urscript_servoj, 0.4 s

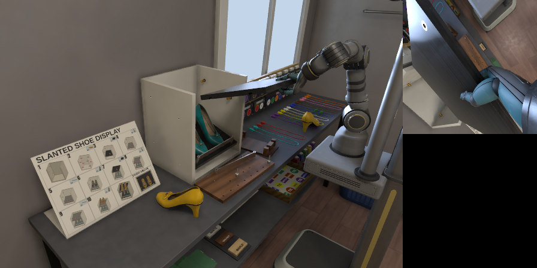R joints -18 12 77 83 -59 95 -94, 272 351 477, 99 4 -12, -11 -5 -99, 6, tips 14 30 104, 20 49 105, 5 48 106. Torso joints 573. Base. Camera -176 1289 773, 58 -68 -45, -75 -66 2
servoj([-0.3103, 0.2144, 1.3440, 1.4461, -1.0216, 1.6606, -1.6413])
rq_move(235)
set_thumb([0.014, 0.030, 0.104])
set_index([0.020, 0.049, 0.105])
set_middle([0.005, 0.048, 0.106])
set_torso([0.573])
set_base([0.000, 0.000, 0.0000])

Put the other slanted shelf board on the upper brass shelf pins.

servoj([-0.3015, 0.2041, 1.3521, 1.4596, -1.0302, 1.6560, -1.6986])
rq_move(255)
set_thumb([0.019, 0.074, 0.069])
set_index([0.015, 0.023, 0.090])
set_middle([0.002, 0.019, 0.085])
